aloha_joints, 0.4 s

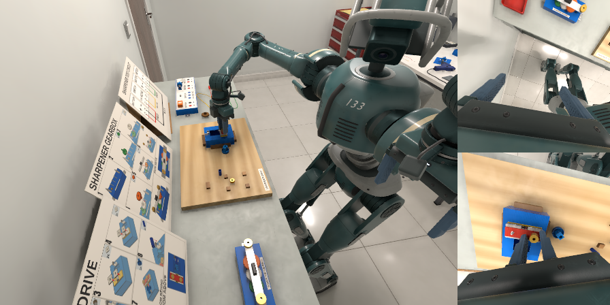R joints 110 66 -113 116 -85 82 -148, 401 -299 94, 0 0 -100, -27 96 0, 25. L joints 32 127 4 124 139 -101 29, 231 347 335, 0 0 -100, 0 -100 0, 110. Torso joints 376. Base. Camera 595 513 706, -19 -72 -67, -95 29 -5
[0.551, 2.209, 0.068, 2.157, 2.421, -1.765, 0.509, 1.00, 1.915, 1.157, -1.978, 2.019, -1.483, 1.431, -2.590, 0.22, 0.376, 0.000, 0.000, 0.000]

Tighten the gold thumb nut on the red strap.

[0.551, 2.209, 0.068, 2.157, 2.421, -1.765, 0.509, 1.00, 1.913, 1.157, -1.979, 2.019, -1.484, 1.430, -2.571, 0.09, 0.376, 0.000, 0.000, 0.000]
